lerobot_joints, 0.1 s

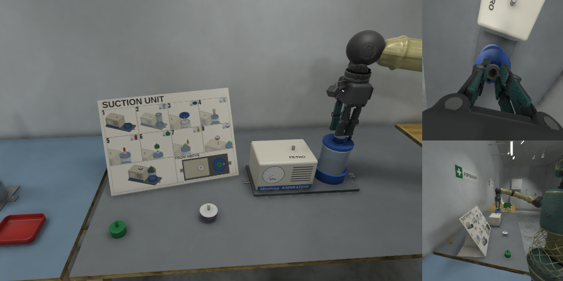R joints 149 77 42 116 105 94 -20, 577 -479 197, 0 1 -100, 82 -57 -1, 22. Torso joints 479. Base. Camera 276 263 597, 66 -52 -54, -63 -78 -1
{"j1.pos": 149.0, "j2.pos": 77.2, "j3.pos": 42.3, "j4.pos": 116.4, "j5.pos": 105.1, "j6.pos": 94.4, "j7.pos": -20.4, "grip.pos": 20, "t1.pos": 479.3, "forward.pos": 0.0, "left.pos": 0.0, "turn_left.pos": 0.0}

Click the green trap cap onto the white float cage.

{"j1.pos": 147.6, "j2.pos": 74.4, "j3.pos": 43.9, "j4.pos": 116.3, "j5.pos": 106.9, "j6.pos": 93.3, "j7.pos": -18.7, "grip.pos": 20, "t1.pos": 480.3, "forward.pos": 0.0, "left.pos": 0.0, "turn_left.pos": 0.0}
